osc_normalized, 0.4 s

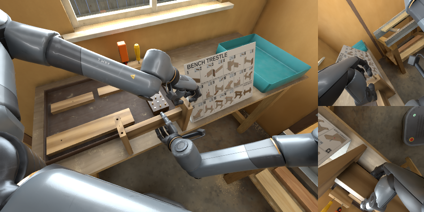R 442 100 945, 74 67 -1, 0 -1 -100, 63, tips 17 5 124, 27 85 125, 6 85 125, -16 85 121. L 484 23 1054, -3 -6 -100, -66 75 -3, 9, tips 17 -28 108, 26 -64 109, 6 -44 75, -13 -40 66. Base. Camera 119 21 1498, 57 17 -80, 29 -96 0

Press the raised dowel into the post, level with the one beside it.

[0.000, 0.000, 0.000, 0.000, 0.000, 0.000, -0.01, 0.000, 0.000, 0.000, 0.000, 0.000, 0.000, 0.000, 0.000, 0.000, 0.000, 0.000, 0.000, 0.000, 0.002, -0.083, 0.000, 0.000, 0.000, 0.81, 0.000, 0.000, 0.000, 0.000, 0.000, 0.000, 0.000, 0.000, 0.000, 0.000, 0.000, 0.000, 0.000, 0.000, 0.000]
